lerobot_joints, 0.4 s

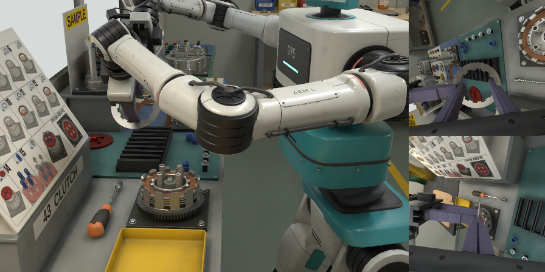R joints 98 63 -82 105 -56 67 -128, 469 -147 236, 14 69 -71, -14 -69 -71, 1. L joints 86 17 -72 78 -67 71 -133, 480 -103 202, -14 -69 -71, 15 69 -71, 58. Torso joints 355. Base. Camera 484 970 549, -14 -92 -37, -99 15 0
{"right_j1.pos": 98.0, "right_j2.pos": 63.1, "right_j3.pos": -82.1, "right_j4.pos": 104.8, "right_j5.pos": -55.8, "right_j6.pos": 66.9, "right_j7.pos": -128.1, "right_grip.pos": 1, "left_j1.pos": 86.4, "left_j2.pos": 17.3, "left_j3.pos": -72.5, "left_j4.pos": 78.3, "left_j5.pos": -67.1, "left_j6.pos": 71.4, "left_j7.pos": -133.3, "left_grip.pos": 46, "t1.pos": 355.3, "forward.pos": 0.0, "left.pos": 0.0, "turn_left.pos": 0.0}

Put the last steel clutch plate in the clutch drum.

{"right_j1.pos": 98.0, "right_j2.pos": 63.2, "right_j3.pos": -82.1, "right_j4.pos": 104.8, "right_j5.pos": -55.8, "right_j6.pos": 66.8, "right_j7.pos": -128.1, "right_grip.pos": 14, "left_j1.pos": 86.5, "left_j2.pos": 17.3, "left_j3.pos": -72.4, "left_j4.pos": 78.3, "left_j5.pos": -67.0, "left_j6.pos": 71.4, "left_j7.pos": -133.2, "left_grip.pos": 48, "t1.pos": 355.3, "forward.pos": 0.0, "left.pos": 0.0, "turn_left.pos": 0.0}
